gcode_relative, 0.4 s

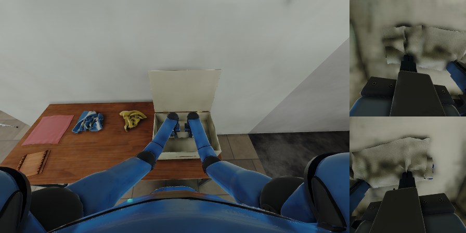R 548 -141 38, 0 0 -100, -1 -100 0, 2. L 547 -10 40, 0 0 -100, -1 -100 0, 2. Base. Camera 103 -3 874, 60 -2 -80, -4 -100 0

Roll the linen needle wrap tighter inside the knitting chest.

T1 G91 G1 X0.0 Y0.0 Z0.0 A0.0 B0.0 C0.0 S2.4
T2 G91 G1 X0.0 Y0.0 Z0.0 A0.0 B0.0 C0.0 S0.1
